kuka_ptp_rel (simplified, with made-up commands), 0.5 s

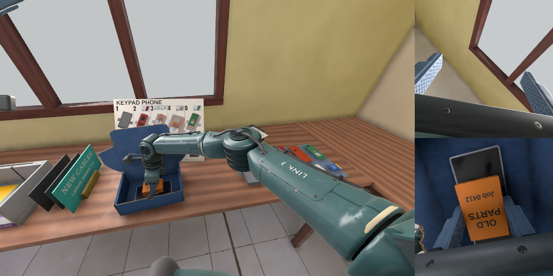R joints 81 -8 -104 48 99 -66 -36, 528 100 39, 0 18 -98, 100 0 0, 52. L joints 90 74 -61 126 7 -12 -80, 463 176 589, 67 -62 41, 70 71 -7, 110. Torso joints 419. Base. Head -14 35. Camera 114 -21 543, 79 -20 -58, -25 -97 0

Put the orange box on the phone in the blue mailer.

R: PTP_REL {A1 -0.75, A2 -0.43, A3 0.02, A4 -1.05, A5 -0.21, A6 0.19, A7 -0.61}
R: GRIP(65.6)
